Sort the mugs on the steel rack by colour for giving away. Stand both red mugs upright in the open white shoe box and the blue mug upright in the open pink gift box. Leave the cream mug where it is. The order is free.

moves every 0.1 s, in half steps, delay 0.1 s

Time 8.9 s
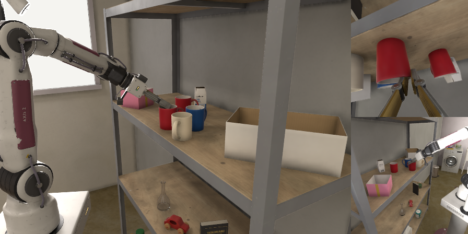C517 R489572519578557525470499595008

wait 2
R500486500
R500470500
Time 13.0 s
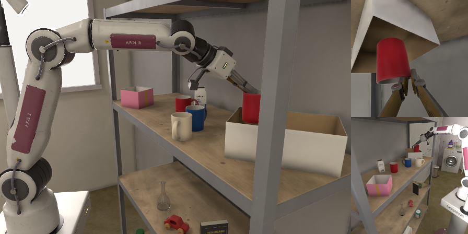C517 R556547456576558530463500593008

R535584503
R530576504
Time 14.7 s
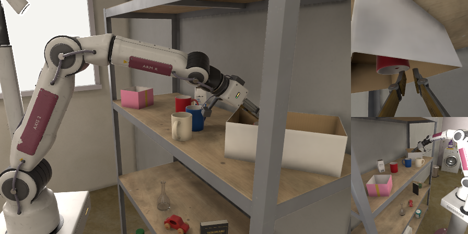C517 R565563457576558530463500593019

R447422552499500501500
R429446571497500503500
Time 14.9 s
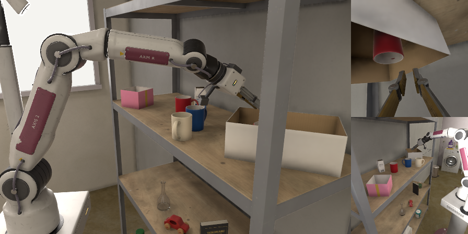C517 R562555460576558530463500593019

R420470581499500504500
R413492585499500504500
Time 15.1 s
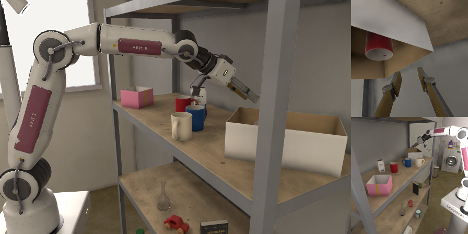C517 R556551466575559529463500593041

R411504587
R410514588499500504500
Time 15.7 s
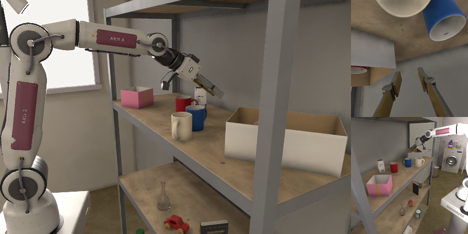C517 R532553489574561528464501593041

R413528585500500506500
R417528581499500504500
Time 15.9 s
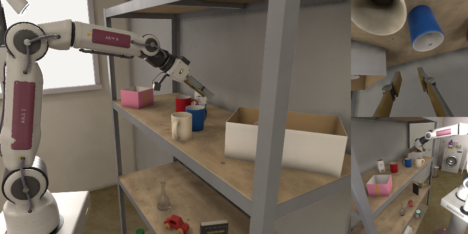C517 R524556497573562528464500593041

R424528577499500504500
R438522562
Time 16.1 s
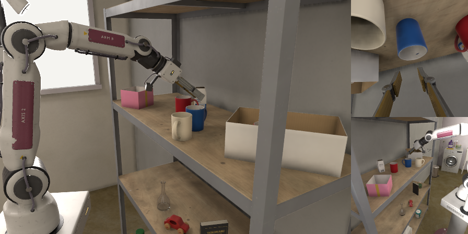C517 R517558504573563528464500593041

R452516548500500503500
R472510526
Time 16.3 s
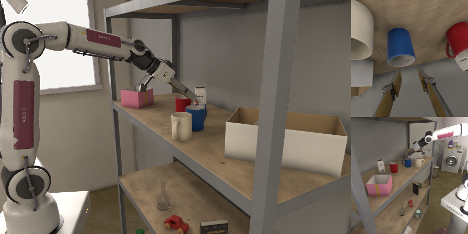C517 R511560510572563527464501593041

hold
hold
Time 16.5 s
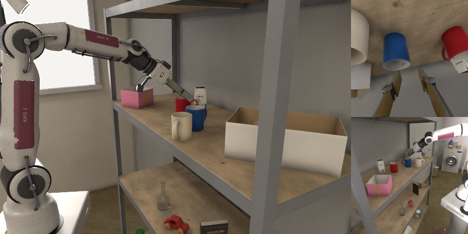C517 R509561512572564527464500593041

hold
hold
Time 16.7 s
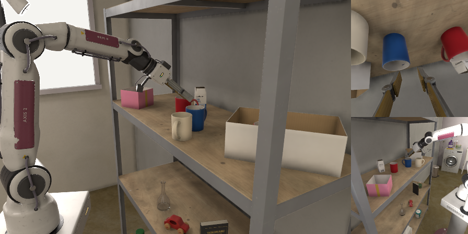C517 R509561512572564527464500593041

R509516503
R516532507
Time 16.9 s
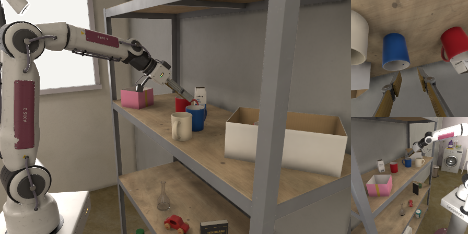C517 R509561512572564527464500593041

R524548509
R526550511
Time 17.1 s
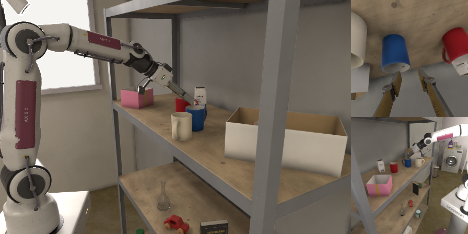C517 R511564513572564527464500593041

R523544508
R517534505
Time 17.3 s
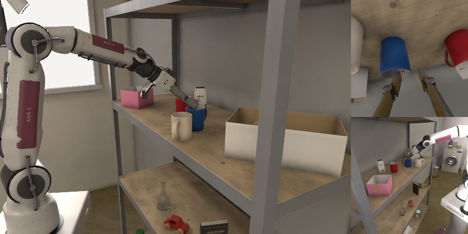C517 R513569514572564527464500593041

R509520503
R504508501
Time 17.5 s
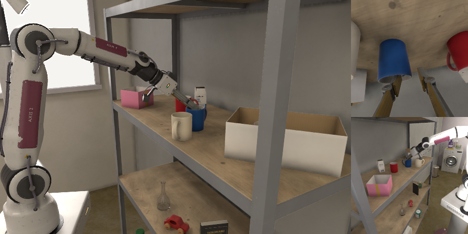C517 R514572514572564527464500593041

hold
R500500500499500501460
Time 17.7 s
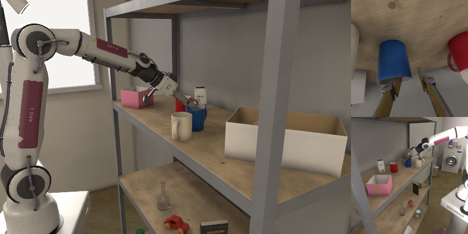C517 R515572514572564527464500593041

hold
hold
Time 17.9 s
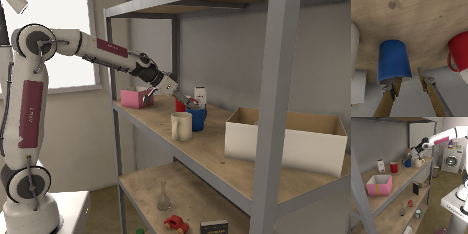C517 R515572514572564527464500593041

hold
hold
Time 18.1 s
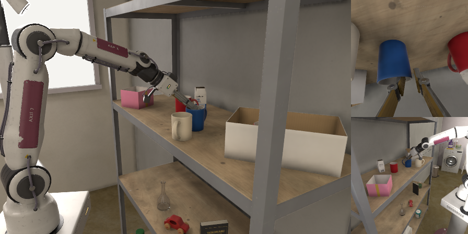C517 R515572514571565527464500593011

hold
hold
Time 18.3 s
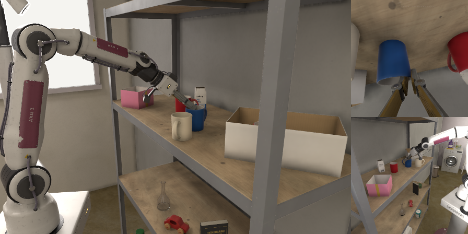C517 R515572514571565527464500593009

hold
R499480501501498499500
R494458506
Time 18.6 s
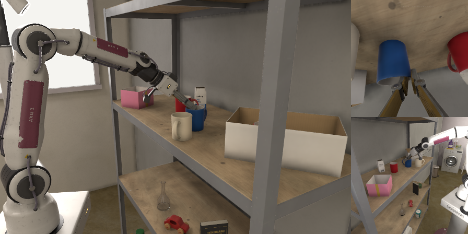C517 R515572514571565527464500593009

R479432522501492499500
R461422540500488500500
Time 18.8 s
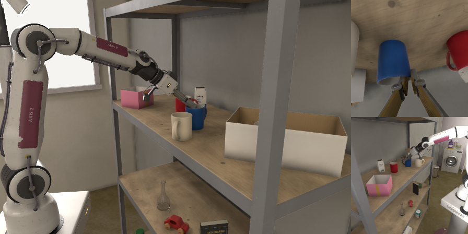C517 R514570515571564528464500593009

R442420561500482500500
R428426575500476500500
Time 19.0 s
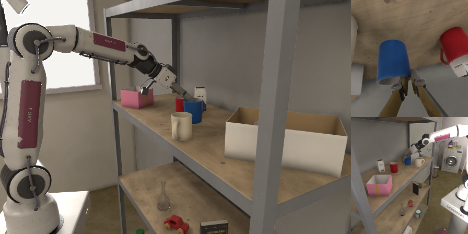C517 R512563518570565530461500592009

R420438587499474499500
R417446590500472497500
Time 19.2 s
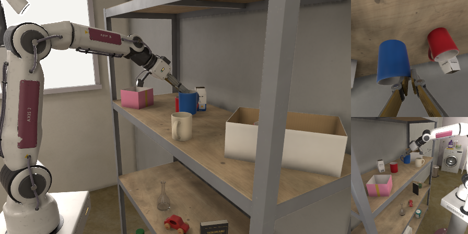C517 R506556524568565534455500589009

R416456594501472499500
R416462597501470499500
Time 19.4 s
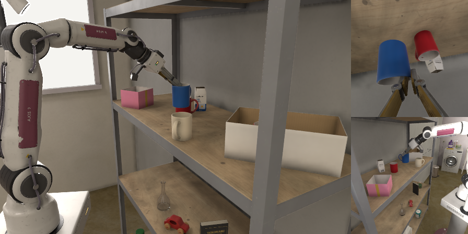C517 R498551532565565539448501585009

R415470601500468500500
R416476602500468500500
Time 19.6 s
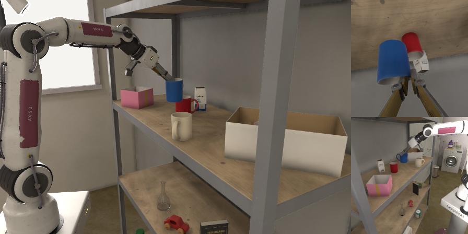C517 R491548540562564545441500581009

R417482604501468501500
R419486605501470501500
